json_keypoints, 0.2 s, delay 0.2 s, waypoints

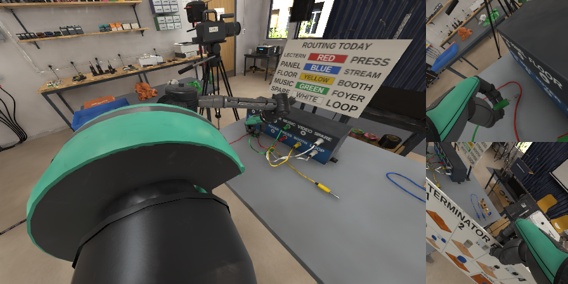R 582 -330 372, -6 0 -100, 71 70 -4, 0, tips 16 40 125, 21 53 126, 5 51 123, -12 49 122, -27 49 108. L 430 535 57, 4 2 -100, 25 -97 -1, 9, tips 14 -34 124, 23 -59 125, 7 -58 125, -10 -43 56, -22 -42 51. Base. Head 69 37. Camera 73 81 479, 23 74 -63, 93 -36 -9
{"right": {"points": [589.9, -330.3, 491.9, 575.2, -337.3, 372.5, 589.4, -323.3, 371.6], "thumb": [15.9, 40.2, 124.5], "index": [21.2, 52.7, 126.1], "middle": [4.9, 51.2, 122.9], "ring": [-11.9, 48.8, 121.9], "little": [-27.2, 49.5, 108.4]}, "left": {"points": [424.7, 532.6, 177.1, 433.3, 520.7, 57.1, 426.0, 548.8, 57.3], "thumb": [14.4, -34.2, 123.9], "index": [23.2, -58.8, 125.1], "middle": [6.6, -57.8, 125.4], "ring": [-10.2, -42.8, 55.5], "little": [-22.1, -41.9, 50.6]}, "base": [0.0, 0.0, 0.000], "head": [1.204, 0.652]}

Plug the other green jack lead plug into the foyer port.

{"right": {"points": [589.4, -330.1, 493.2, 574.4, -337.4, 373.9, 588.6, -323.3, 373.0], "thumb": [17.8, 73.2, 107.5], "index": [18.7, 28.5, 114.0], "middle": [4.6, 43.3, 118.3], "ring": [-11.3, 45.1, 120.1]}, "left": {"points": [434.4, 514.4, 167.9, 441.9, 506.6, 48.0, 436.9, 526.0, 48.1], "thumb": [15.7, -54.5, 116.3], "index": [21.7, -49.1, 121.6], "middle": [5.8, -48.0, 120.9], "ring": [-9.6, -41.5, 56.9], "little": [-21.7, -41.9, 50.5]}, "head": [1.203, 0.651]}
